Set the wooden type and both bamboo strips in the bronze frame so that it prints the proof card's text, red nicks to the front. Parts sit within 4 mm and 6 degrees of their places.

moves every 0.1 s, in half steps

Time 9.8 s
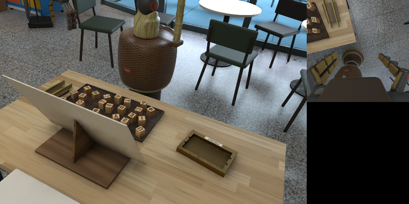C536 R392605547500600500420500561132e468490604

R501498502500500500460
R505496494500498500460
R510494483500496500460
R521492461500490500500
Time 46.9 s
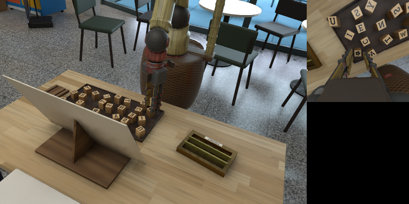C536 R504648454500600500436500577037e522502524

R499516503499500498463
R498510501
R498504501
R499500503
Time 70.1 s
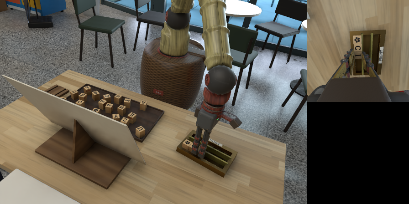C536 R548651399499600500558500581025e541526489

R498498501500500500510
R498498501500500500509
hold
hold
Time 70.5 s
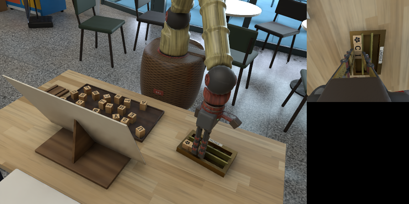C536 R548651399499600501558500581026e541526489

hold
hold
R499494506
hold
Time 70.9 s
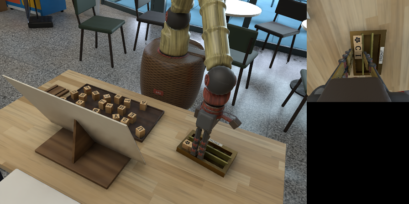C536 R548651399499600500558500581034e541526489

hold
hold
R499484503
R498470504500500500503
R489460512500492500500
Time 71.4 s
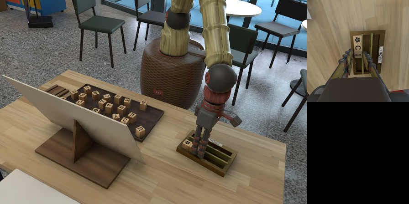C536 R548649399499600500558500581034e541525490

R477458526500480500500
R456460545499464498500
R437464561500448500500
R422468576500434500500
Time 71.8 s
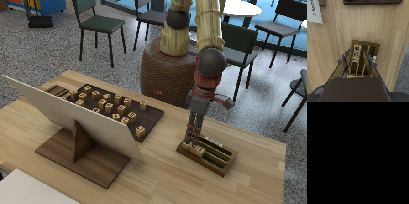C536 R541642406500600499541501591037e536516499

R414474586502424499500
R409478590503420501500
R407482591503418501500
R406488592503418501500
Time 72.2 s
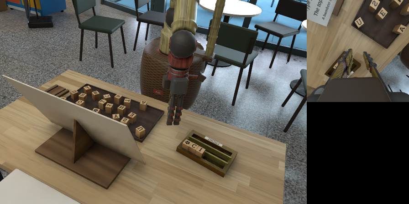C536 R520637426500600499478501597037e528506513

R405492595501418502500
R406496592501418502500
R407500591501420502500
R411506586503422501500
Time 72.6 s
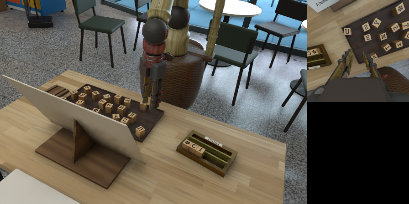C536 R500636446501600499426501567037e521500526

R417508580503428501500
R427512570501436502500
R439514559501446502500
R453518547501458502500
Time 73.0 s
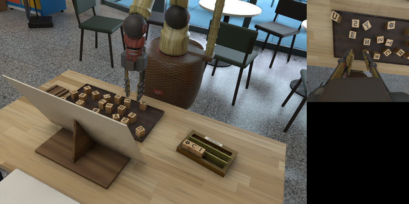C536 R485639460501600499404501529037e515498532

R463518535501470502500
R477516523501482502500
R489512512499490503500
R496506505
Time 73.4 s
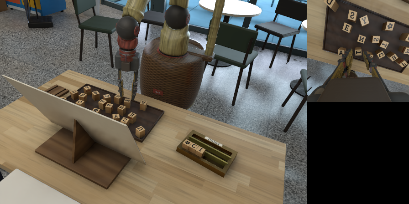C536 R478643466501600500400501509037e512499533

hold
hold
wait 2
R498498501
hold
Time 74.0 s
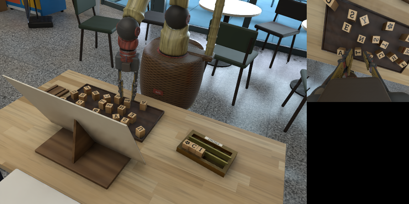C536 R478644466500600500400500508037e512499533

hold
hold
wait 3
R499506503
R499518506
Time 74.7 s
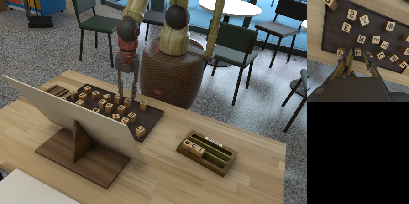C536 R478645466500600500400500509037e512500532

R499528506
R499530503502500499463
R499522503
R499510503
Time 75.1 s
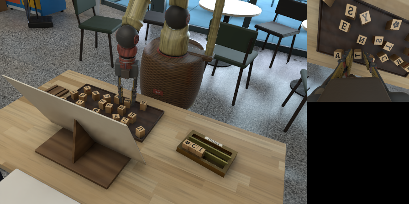C536 R478651466501600501400501509037e510503528

R501500504498500501500
R501498504
hold
hold
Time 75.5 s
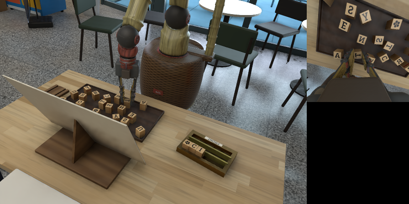C536 R478651467500600500400500509026e510503529

hold
hold
R499484503
R499468503
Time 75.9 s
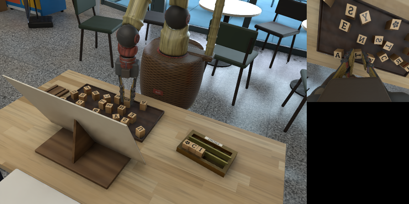C536 R478649467500600500400500509025e511502529

R499448503
R503438501500502500500
R514446488500510500500
R529462472502524499500
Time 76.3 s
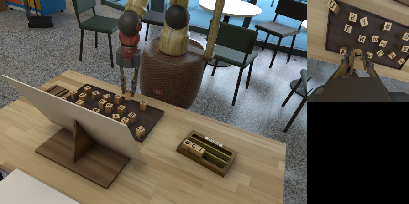C536 R480638465500600500401500514025e514498535

R550474453502540499500
R568476436500554500500
R585478422500566500500
R594482415499574498500
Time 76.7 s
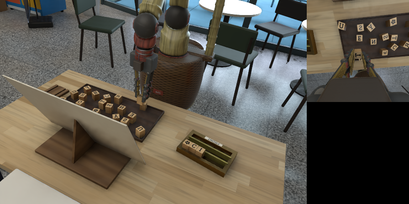C536 R496634450499600501416499554025e519498529

R597488411499578498500
R597490411496580498500
R595494409496578498500
R597496411499578498500
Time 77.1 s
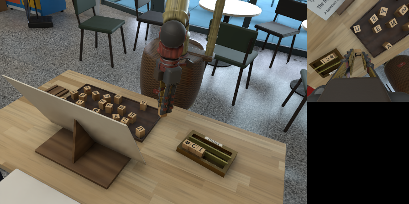C536 R517633430500600501461499592025e526502518

R597500411499578498500
R595502409497578499500
R593506413496576498500
R588508420496572498500
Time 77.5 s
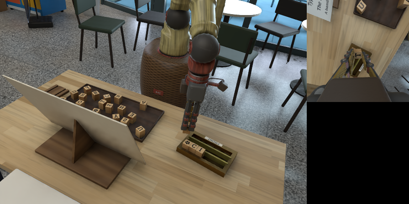C536 R538634410500600501517499599025e535511504

R577512429497564499500
R565512440497554499500
R550514453496542498500
R537514465496532498500
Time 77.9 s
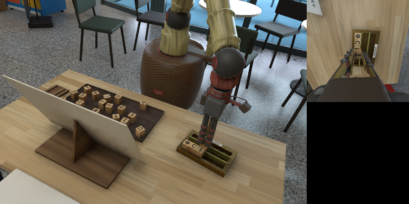C536 R551638398500600500552500586025e541520493

R522512480499520498500
R512510489499510498500
hold
R499500503500502500500
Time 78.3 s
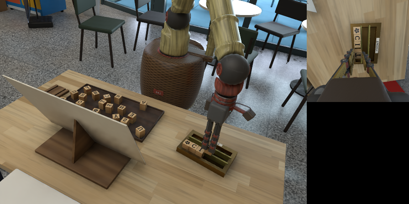C536 R554640395500600500558500582025e543523490

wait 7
R498496504
hold
hold
hold
hold
hold
R499494503
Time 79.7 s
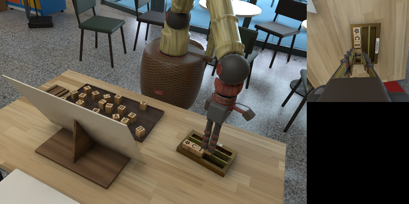C536 R554640395500600500558500581025e543524490

hold
hold
hold
R499502503498500501500
R500508500
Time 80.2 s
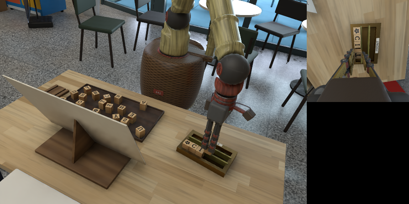C536 R554641395500600500558500581025e543524490

R500514500497500499500
R498516501
R498516504
R499514503
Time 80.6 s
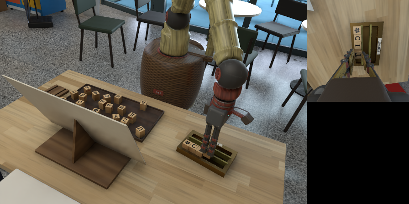C536 R554644395500600499558501581025e543525489

R499514503
R499512503
R498512504
R496512505
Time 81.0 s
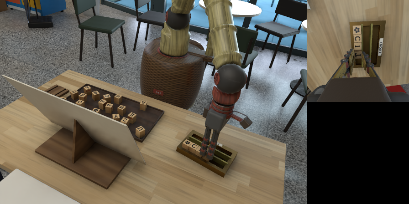C536 R554648395500600499558501581025e543527488

R496516505
R496518505
R499508503
R499496503498500501500
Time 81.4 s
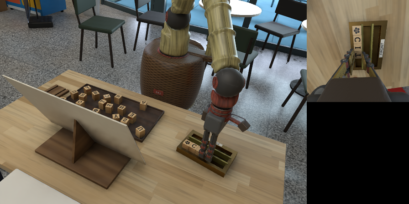C536 R554651395500600499558501581025e543528487

hold
hold
R499496503500500500510
R499496503500500500509
hold
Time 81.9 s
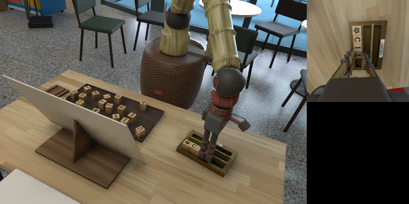C536 R554651395500600499558501581025e544528488

hold
hold
hold
hold
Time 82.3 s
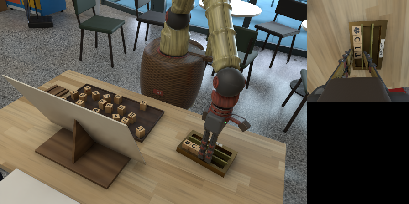C536 R554651395500600499558501581034e544528488

hold
R497482502
R495468503500498500503
R487460509500484500500
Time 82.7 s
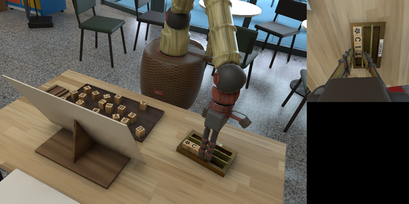C536 R553647395500600499556501583034e543526489

R474462518500464500500
R455464526500440500500
R439470535500420500500
R431474538500408500500
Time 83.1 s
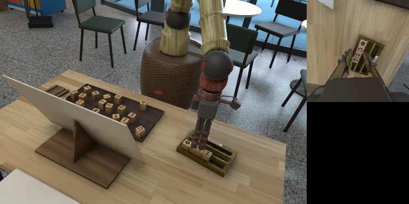C536 R542641401500600498511502599037e539520494

R427478539501402502500
R426482541502400503500
R426484541501400502500
R428486540503400501500
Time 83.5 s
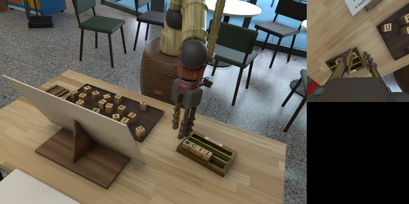C536 R527638409500600499440501580037e531514501

R426488541501400502500
R425490540501400502500
R426492541501400502500
R428494540501400502500
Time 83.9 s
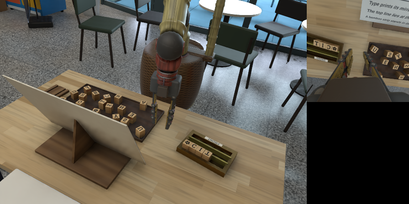C536 R511636418501600499402501518037e524510506

R428496540501400502500
R427496539501400502500
R426498541501400502500
R426500541500400500500
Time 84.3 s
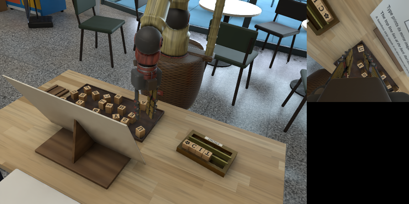C536 R497636425500600500411500454037e518508510

R426502541500400500500
R426506541499400503500
R428508540499402503500
R436510537501410502500
